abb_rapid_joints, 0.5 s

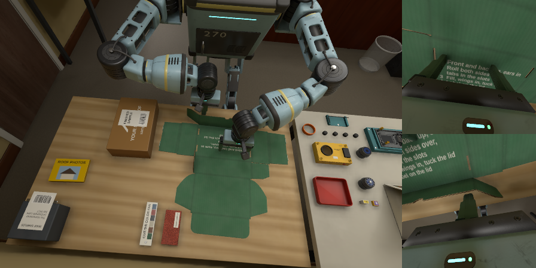R joints 107 29 -95 120 -103 86 -85, 383 -79 66, 1 1 -100, -5 -100 -1, 0. L joints 111 15 -105 81 -94 73 -117, 531 53 15, 1 0 -100, -8 -100 0, 99. Torso joints 404. Base. Camera 893 -110 805, -48 3 -88, -4 100 5
T_ROB_R: MoveAbsJ [106.7,29.0,-94.6,120.4,-103.2,86.0,-84.7], vmax, fine, tool0;
T_ROB_R: g_MoveTo 0.0;
T_ROB_L: MoveAbsJ [110.6,15.4,-104.5,81.5,-94.3,72.8,-116.8], vmax, fine, tool0;
T_ROB_L: g_MoveTo 99.5;
Set_torso [404.4];
Set_base [0.0,0.0,0.0];

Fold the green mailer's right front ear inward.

T_ROB_R: MoveAbsJ [106.4,29.3,-94.7,123.0,-103.3,86.5,-82.5], vmax, fine, tool0;
T_ROB_R: g_MoveTo 0.5;
T_ROB_L: MoveAbsJ [109.3,15.1,-105.3,80.7,-94.7,71.9,-117.6], vmax, fine, tool0;
T_ROB_L: g_MoveTo 100.0;
